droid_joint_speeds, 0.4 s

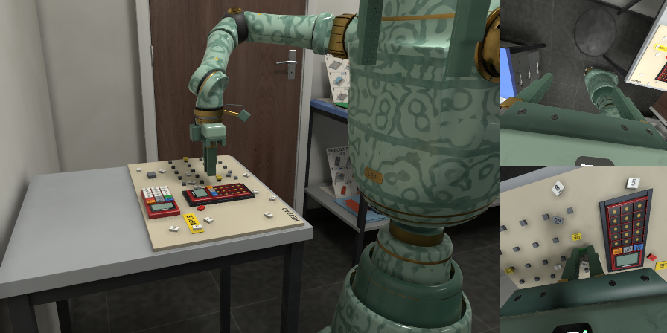R joints 109 46 -122 110 -113 75 -138, 460 -234 46, 0 0 -100, 1 100 0, 16. L joints -4 136 22 104 164 -99 56, 431 345 350, 0 0 -100, 0 -100 0, 110. Torso joints 281. Base. Camera 720 652 372, -36 -87 -33, -93 38 2

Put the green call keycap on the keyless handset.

[-0.16, -0.06, 0.28, 0.01, -0.14, 0.20, 1.81, 0.88, 0.00, 0.00, 0.00, 0.00, 0.00, 0.00, 0.00, 0.00, 0.000, 0.000, 0.000, 0.000]
